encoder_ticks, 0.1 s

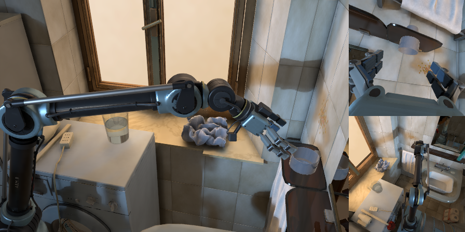R joints 73 18 85 -9 36 11, 498 -869 331, 14 -80 -58, 98 17 0, 120. Camera -267 -734 880, 81 22 -55, 25 -97 -1
2882,2256,3012,1949,2455,2178,120

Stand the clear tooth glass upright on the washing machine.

2882,2267,3024,1950,2455,2177,120
